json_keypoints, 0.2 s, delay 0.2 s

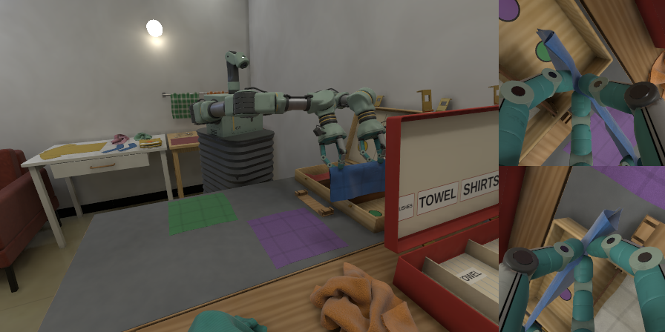R 690 -41 206, 48 -22 -85, -77 35 -53, 6, tips 0 -7 146, 10 7 147, -11 8 147. L 757 106 208, 48 -22 -85, 77 -36 53, 5, tips 0 6 145, 10 -7 147, -11 -7 147. Base. Camera 1074 -737 484, -74 58 -34, 63 78 -3
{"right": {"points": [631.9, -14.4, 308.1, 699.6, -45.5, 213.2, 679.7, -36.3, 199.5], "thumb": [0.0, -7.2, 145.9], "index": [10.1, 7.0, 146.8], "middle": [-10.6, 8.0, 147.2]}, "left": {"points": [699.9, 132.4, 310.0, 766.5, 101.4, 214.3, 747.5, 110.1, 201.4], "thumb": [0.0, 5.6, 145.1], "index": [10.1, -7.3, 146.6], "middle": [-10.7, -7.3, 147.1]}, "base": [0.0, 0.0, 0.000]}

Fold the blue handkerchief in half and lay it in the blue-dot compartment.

{"right": {"points": [630.5, -15.0, 309.1, 696.2, -44.9, 212.6, 680.8, -37.7, 202.0], "thumb": [0.0, -2.6, 143.6], "index": [10.3, 5.4, 147.2], "middle": [-10.0, 5.7, 147.2]}, "left": {"points": [698.6, 132.1, 311.2, 764.1, 102.0, 214.7, 747.7, 109.5, 203.6], "thumb": [0.0, 3.0, 143.9], "index": [10.2, -6.1, 146.5], "middle": [-9.9, -5.7, 146.5]}, "base": [4.7, 22.1, 0.109]}
